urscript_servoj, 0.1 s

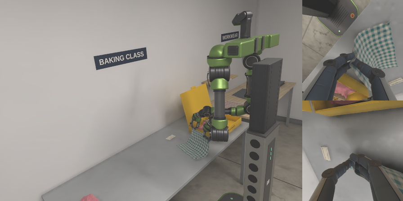R joints -29 -9 97 -29 -36 -140, 495 -35 145, 29 11 -95, -95 -8 -30, 0, tips 0 -3 145, 12 2 147, -12 6 147. L joints -58 -24 114 -40 -87 -78, 280 42 143, 10 -15 -98, 77 64 -2, 0, tips 0 5 145, 12 -3 147, -12 -2 147. Torso joints 819. Base. Camera -569 1332 1040, 73 -61 -32, -66 -74 -10
servoj([-0.5046, -0.1500, 1.6923, -0.5036, -0.6292, -2.4384]) # right
rq_move(255) # right
set_thumb([0.000, -0.003, 0.145]) # right
set_index([0.012, 0.002, 0.147]) # right
set_middle([-0.012, 0.006, 0.147]) # right
servoj([-1.0036, -0.4116, 1.9825, -0.6995, -1.5185, -1.3541]) # left
rq_move(255) # left
set_thumb([0.000, 0.005, 0.145]) # left
set_index([0.012, -0.003, 0.147]) # left
set_middle([-0.012, -0.002, 0.147]) # left
set_torso([0.819])
set_base([0.000, 0.000, 0.0000])

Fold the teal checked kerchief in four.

servoj([-0.4629, -0.1808, 1.6625, -0.4983, -0.5557, -2.4495]) # right
set_thumb([0.000, 0.021, 0.131]) # right
set_index([0.012, -0.017, 0.136]) # right
set_middle([-0.012, -0.014, 0.137]) # right
servoj([-1.0712, -0.3713, 1.8988, -0.6980, -1.5279, -1.2745]) # left
rq_move(254) # left
set_thumb([0.000, -0.018, 0.131]) # left
set_index([0.012, 0.017, 0.136]) # left
set_middle([-0.012, 0.017, 0.136]) # left
